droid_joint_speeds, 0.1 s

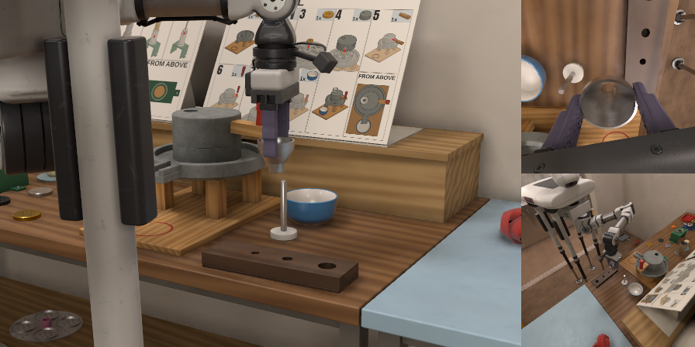R joints -38 107 80 116 70 91 9, 629 -162 178, 0 0 -100, -100 -3 0, 56. Torso joints 573. Camera -526 -517 435, 92 30 -24, 31 -95 -1

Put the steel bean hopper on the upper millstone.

[-0.27, 0.02, -0.11, -0.42, -0.03, 0.24, 0.62, 0.58, 0.000]
